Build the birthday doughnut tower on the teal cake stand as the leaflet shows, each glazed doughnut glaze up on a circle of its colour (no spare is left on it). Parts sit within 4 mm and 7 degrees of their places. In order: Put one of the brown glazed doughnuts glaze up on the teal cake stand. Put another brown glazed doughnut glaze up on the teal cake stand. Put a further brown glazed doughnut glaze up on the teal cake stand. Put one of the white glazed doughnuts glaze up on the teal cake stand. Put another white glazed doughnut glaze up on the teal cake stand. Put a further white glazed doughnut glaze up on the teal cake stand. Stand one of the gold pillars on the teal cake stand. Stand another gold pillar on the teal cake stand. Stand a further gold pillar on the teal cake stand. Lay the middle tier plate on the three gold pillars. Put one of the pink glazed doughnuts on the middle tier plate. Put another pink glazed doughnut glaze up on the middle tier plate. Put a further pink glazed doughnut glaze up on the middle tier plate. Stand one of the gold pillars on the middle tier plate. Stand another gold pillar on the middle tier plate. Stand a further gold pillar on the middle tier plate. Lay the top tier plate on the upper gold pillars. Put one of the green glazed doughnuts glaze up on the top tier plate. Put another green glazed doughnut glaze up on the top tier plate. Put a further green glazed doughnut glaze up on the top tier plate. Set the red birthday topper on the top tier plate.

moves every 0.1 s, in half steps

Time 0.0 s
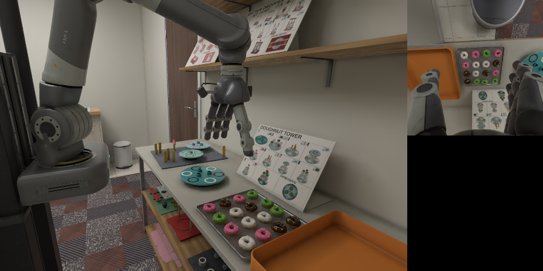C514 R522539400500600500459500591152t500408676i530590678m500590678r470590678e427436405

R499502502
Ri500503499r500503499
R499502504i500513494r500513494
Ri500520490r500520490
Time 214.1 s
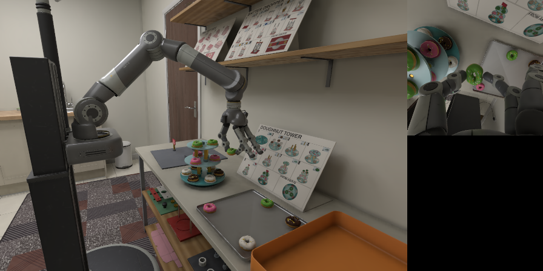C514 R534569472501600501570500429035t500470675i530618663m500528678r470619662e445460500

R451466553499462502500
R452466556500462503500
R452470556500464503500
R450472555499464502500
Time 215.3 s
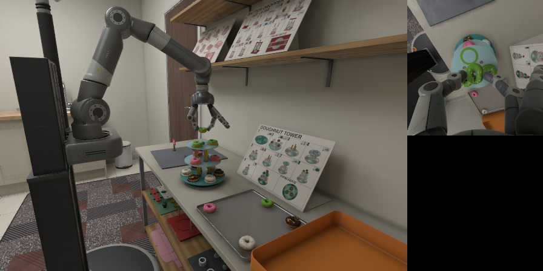C514 R499553512500600500600500510035t500470675i530623659m500528678r470620661e413440494

R473540532500486500500r500503497
R487536513
R496522502
R500508500502500501500
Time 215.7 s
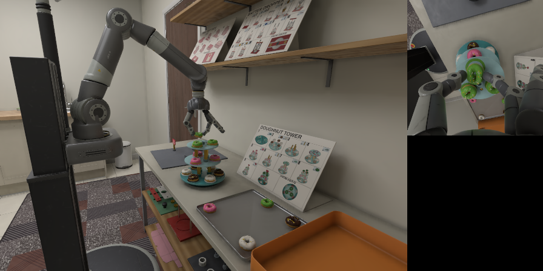C514 R495560516500600500599500516035t500470675i530623659m500528678r470619662e413440496

hold
R500502500
R500504500
R500510500
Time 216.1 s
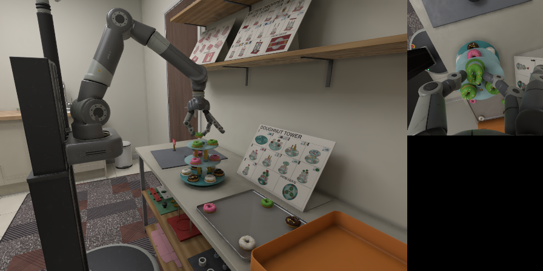C514 R495560516500600501599500516035t500470675i530623659m500528678r470619662e413441496

R500518500
R500526500
R499528502e503506515
R500524500498498499500
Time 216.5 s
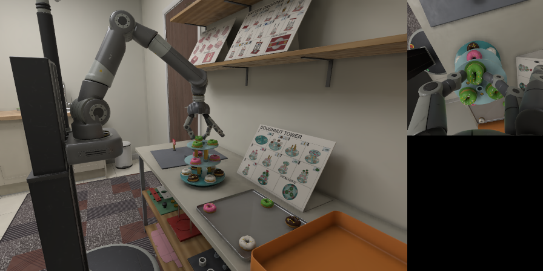C514 R495566516500600500599500516035t500470675i530623659m500528678r470618662e415442498

R499520502
R500512500
hold
hold
Rt500500501r500505496
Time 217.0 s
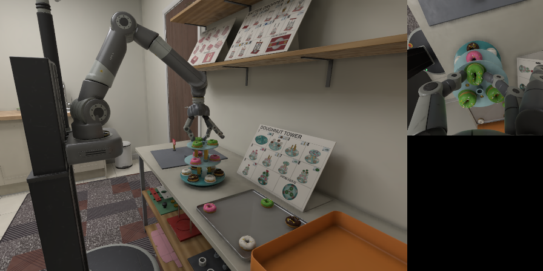C514 R495567516500600500599500517035t500470675i530623659m500528678r470618662e416443500

Rt500497500m500502500
Rt500492500i500501499m500507500
Rt500489500i500502498m500511500r500504496
hold
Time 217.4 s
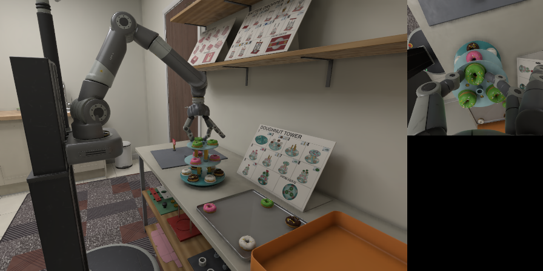C514 R495567516500600500599500517043t500466676i530623659m500532678r470622660e416443500

Rr500503497
hold
Rr500503497
R500500500r500503497
R500486500
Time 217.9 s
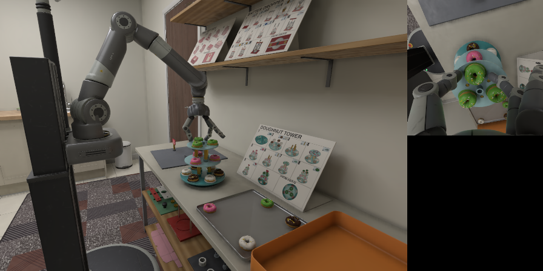C514 R495567516500600500599500517057t500459676i530623659m500539678r470620661e416443500

R499472502r500503497
R494470511i500503497
R488476526500496500500
R477488550500484500500r500503497
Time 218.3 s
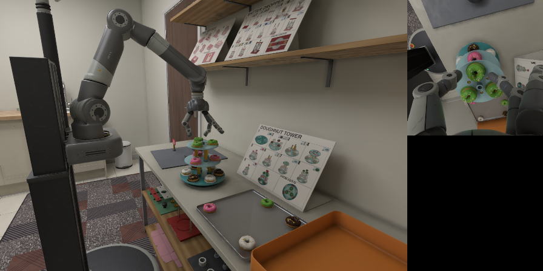C514 R494561519500600500598500518057t500459676i530623659m500539678r470619662e412441497

R467500568500474500500
R467508573499468502500r500503497
R467510568499464502500r500507494
R467512568502462501500
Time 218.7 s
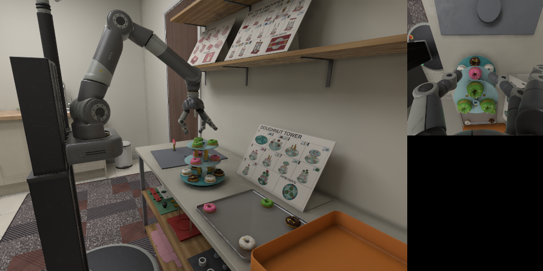C514 R488561532500600499593500537057t500459676i530622659m500539678r470617663e410441500

R469512567502464501500r500508493
R469516567500464500500r500503497
R469518567500462500500
R467516566500462500500
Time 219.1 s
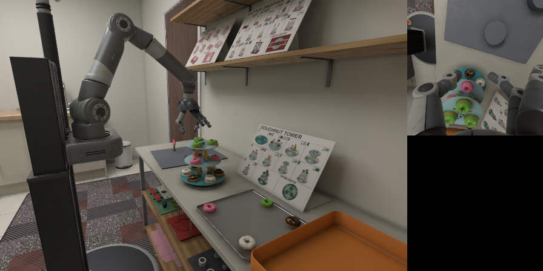C514 R480564549500600499576501565057t500459676i530622659m500539678r470624657e410443505

R468516564503464500500
R468518564503464500500
R469518567500462500500
R469518567500462500500
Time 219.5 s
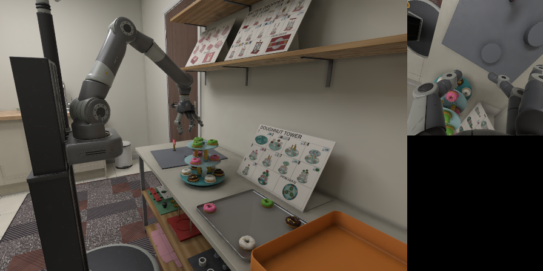C514 R473567564500600499554500584057t500459676i530622659m500539678r470625657e410445510

R470520565500464500500e495516529
R471520564502464501500e495516529
R468520564503464500500
R468522564501464498500
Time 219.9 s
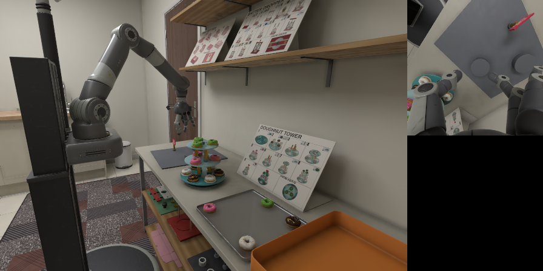C514 R466572578500600500528500596057t500459676i530622659m500539678r470625657e410450517

R468522564500462500500
R469522567502462501500
R470522565502464501500
R470522562501464498500
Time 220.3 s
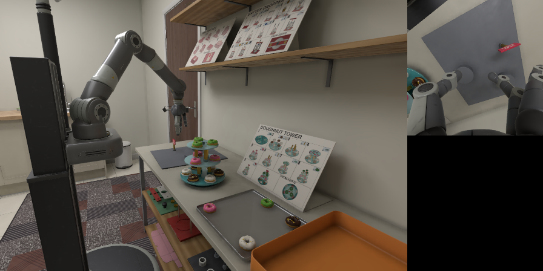C514 R459576593500600499500501600057t500459676i530622659m500539678r470625657e411455525

R470524562501462498500
R471526564502462501500
R471528564502464501500
R470532565501468498500
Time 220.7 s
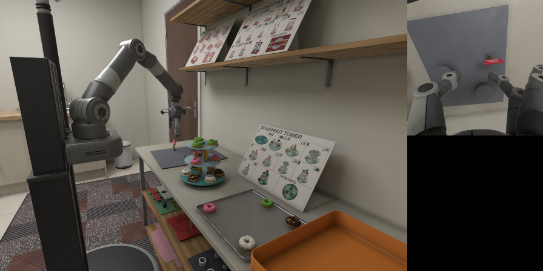C514 R453581607500600499471501596057t500459676i530622659m500539678r470625657e413463532

R467536566501472498500
R475534549502482501500
R488528529502492501500
R496516512
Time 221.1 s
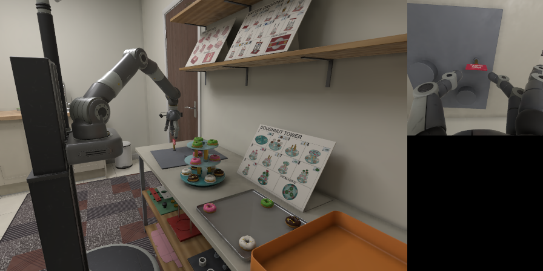C514 R447588618500600499457501590057t500459676i530622659m500539678r470625657e413471540

hold
hold
hold
R498514499501502498500t500495500m500504500
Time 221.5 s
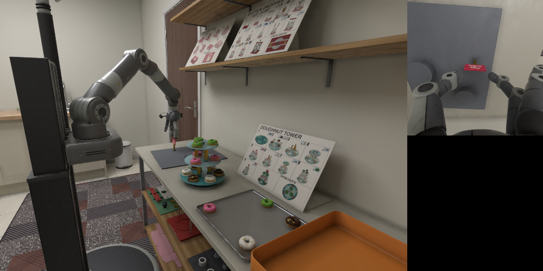C514 R447589618500600500457500590057t500459676i530622659m500539678r470625657e413471540

R497530498t500491500m500509500
R497544498m500508500
R500548497
R501542498502500501500e500514510
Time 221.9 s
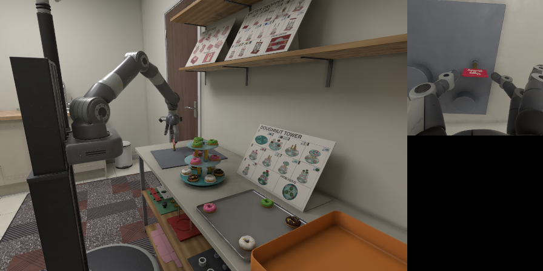C514 R447595618500600500458500591072t500452676i530622659m500547678r470625657e414474542

R500532500
R500518500
hold
hold
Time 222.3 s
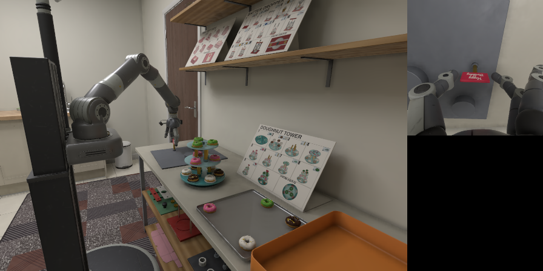C514 R447601618500600500458500591074t500450676i530622659m500548678r470625657e414476544

hold
Rt500504500i500502498m500496500
Rt500512500m500488500
Rt500512500
Rt500502500m500497500
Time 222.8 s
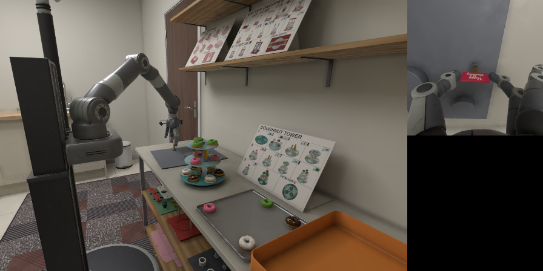C514 R447601618500600501458499591058t500458676i530622660m500539678r470625657e414476544

Rt500504499i500501499m500494499r500496504
Rt500506499i500497503m500489498r500493506
Rt500508499i500493506m500488498r500493506
Rt500509499i500491507m500488498r500492506
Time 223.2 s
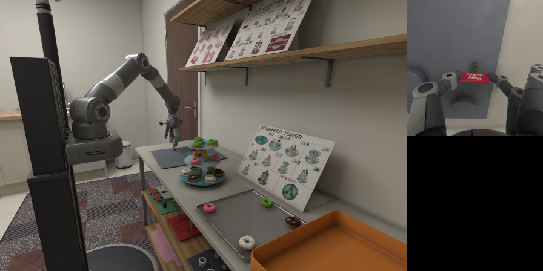C514 R447601618500600501458499591056t500459676i530618663m500538678r470619662e414476544

R500500500i500492506r500492506
R500486500i500494504r500492506
R500468497i500496503r500492505
R505448486i500496503r500492505
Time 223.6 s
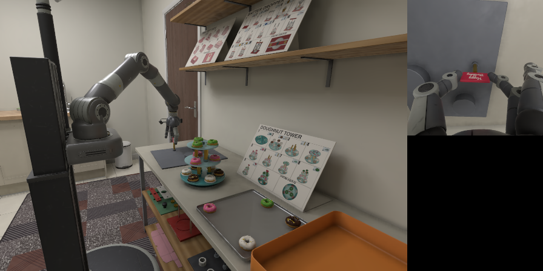C514 R447597618500600501458499591055t500460676i530610669m500538678r470610668e413474542

R514436473500502500500i500496503r500492505
R525432451500506500500i500499501r500492505
R534436433500510500500
R538442421499512502500
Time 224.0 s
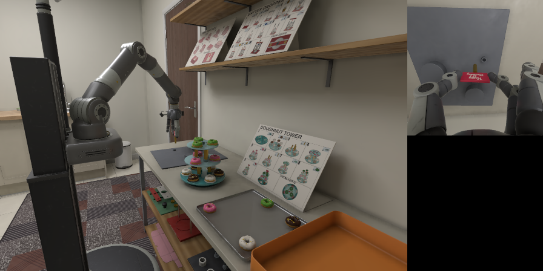C514 R452583608500600501462499592055t500460676i530607671m500538678r470601674e413462532

R539448417497512500500
R542452416497512500500
R542454413499512502500
R543458412499512502500
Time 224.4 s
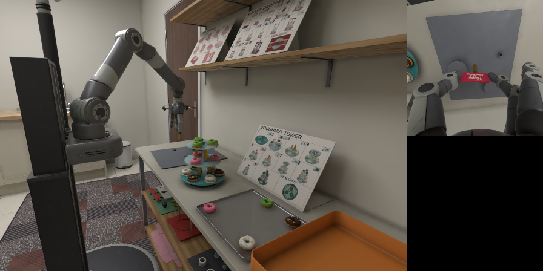C514 R460571589500600501470499595055t500460676i530608670m500538678r470600675e413451518

R543460412497512500500
R542462413497512500500
R543462412498512499500
R544462410500514500500
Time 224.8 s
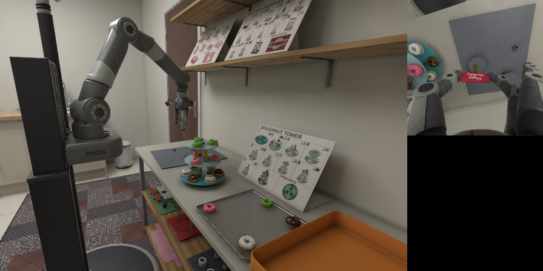C514 R470562569501600501479499598055t500460676i530608670m500538678r470599675e412444505

R544464410499512502500e487476455
R544466410497512500500
R543468412497512500500
R545470409499512502500
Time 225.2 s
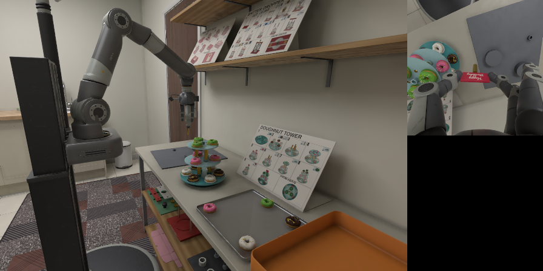C514 R478555552501600501487499599055t500460676i530608670m500538678r470599675e410439495

R545470409500512500500
R544470410498514499500
R542472409497512500500
R545476409499512502500
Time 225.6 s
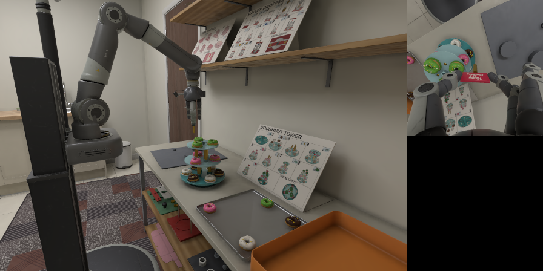C514 R489547529501600501498499600055t500460676i530608670m500538678r470599675e409437487

R545478409500512500500
R543482412498510499500
R537490422498506499500
R527504445
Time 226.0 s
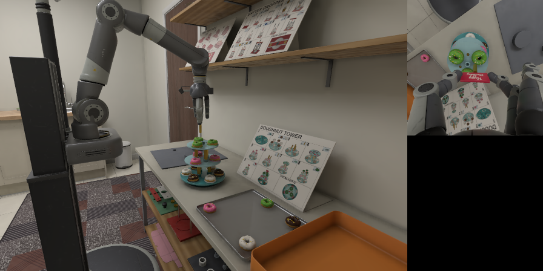C514 R498542510501600501505498600055t500460676i530608670m500538678r470599675e410437483

R517518468499502502500
R508528486
R502530497498500499500
R500520500
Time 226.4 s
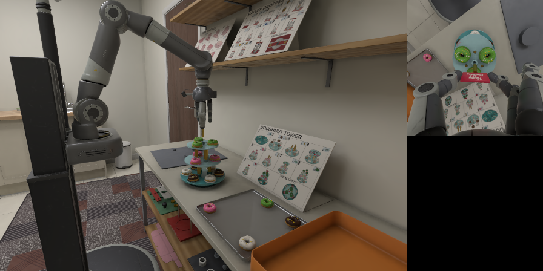C514 R501547505500600501506499600055t500460676i530608670m500538678r470599675e414438483

hold
hold
R498510499
R498516499
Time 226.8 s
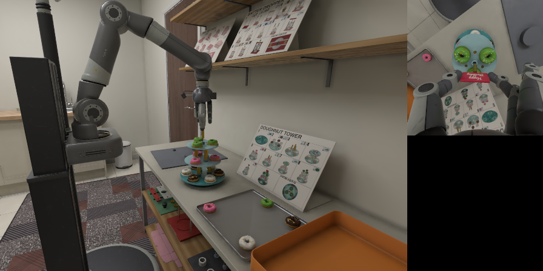C514 R501548505501600501505499600055t500460676i530608670m500538678r470599675e414438484

R498518499
R500516500
R500516500
R500514500
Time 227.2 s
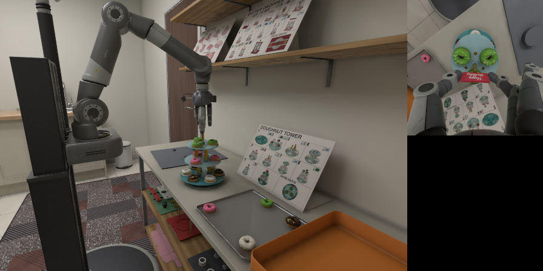C514 R501552505501600501506499600055t500460676i530608670m500538678r470599675e415438484

hold
R500504500
hold
hold
R500508500
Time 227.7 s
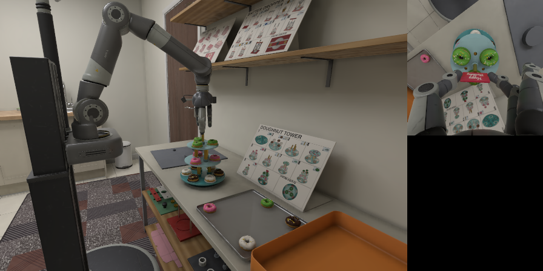C514 R501553505501600501505499600055t500460676i530608670m500538678r470599675e415438485

R500514500
R500516500
R498512499
R498508499
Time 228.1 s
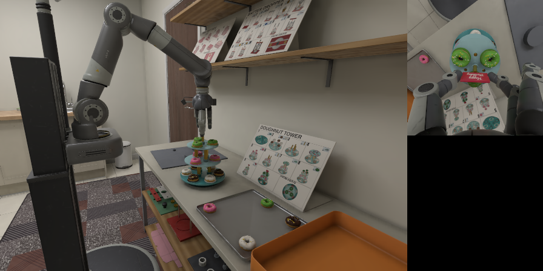C514 R501555505501600501506499600055t500460676i530608670m500538678r470599675e416439485

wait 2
Rt500506499m500491498
Rt500502500m500497500
Rt500499500m500501500
Rt500498500m500502500
Rt500496500m500503500
Rt500495500m500504500
Rt500492500i500508494m500507500r500512492
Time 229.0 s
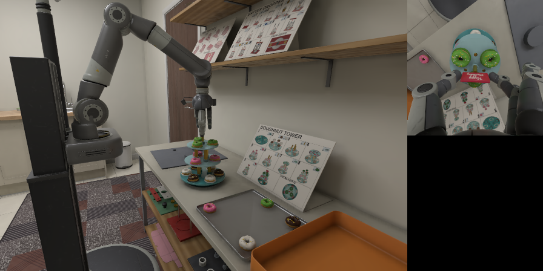C514 R501555505501600501506499600062t500456676i530608670m500542678r470599675e416439485

Rr500518488
Ri500509493r500519487
Ri500510492m500502500r500514489
R500500500i500509493r500509493
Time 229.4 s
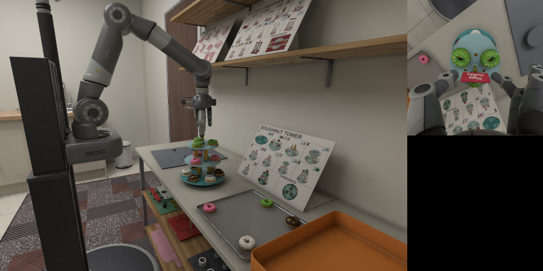C514 R501555505501600501506499600073t500450676i530618663m500547678r470619662e416439485

R500488500
R500472500r500503497
R497462500i500502498
R491458498r500501499
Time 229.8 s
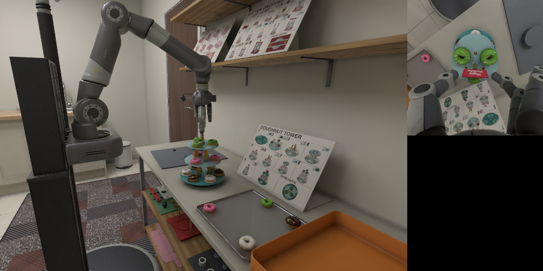C514 R500550505501600501505499600074t500450676i530622659m500547678r470622660e414438484

R470456490i500503497r500503497
R446458481r500503497
R426462475r500504496
R415468472r500503497
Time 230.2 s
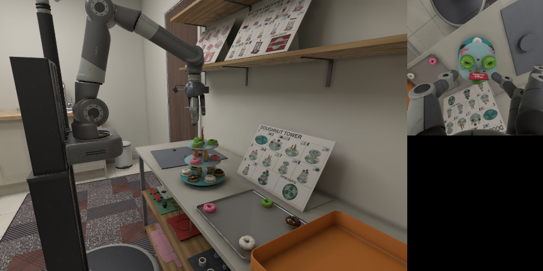C514 R490540502501600501505499600074t500450676i530622659m500548678r470620661e402434475

R415480472r500503497
R424490474
R446502481
R469510488r500503497
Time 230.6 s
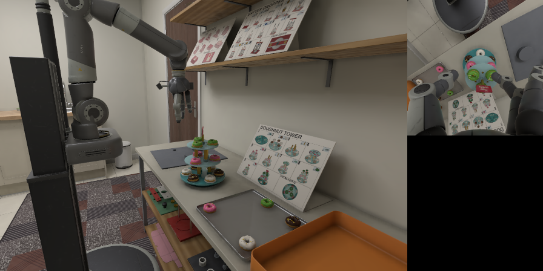C514 R474537496502600501505499600074t500450676i530622659m500548678r470619662e387432464

R485510496498500503500r500503497
R496506499r500503497
Rr500503497
hold
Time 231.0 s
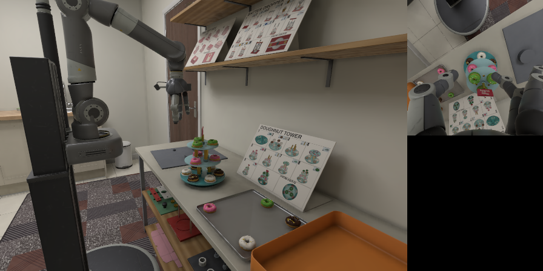C514 R472538496501600500505500600074t500450676i530622659m500548678r470616664e386432463

Rr500505496
hold
hold
Rr500505496
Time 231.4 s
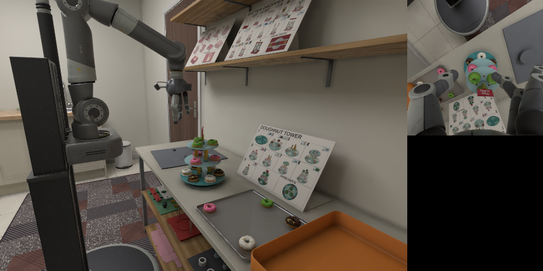C514 R472538496500600500505500600074t500450676i530622659m500548678r470621661e386432463

Rr500505496
hold
hold
hold
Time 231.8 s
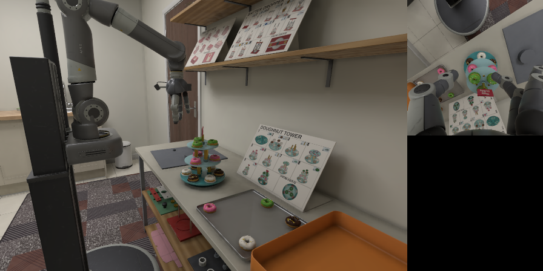C514 R472538496500600500505500600074t500450676i530622659m500548678r470624657e386432463

hold
hold
hold
hold
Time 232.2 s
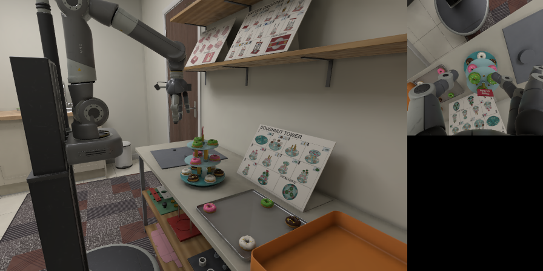C514 R472538496500600500505500600074t500450676i530622659m500548678r470625657e386432463

done
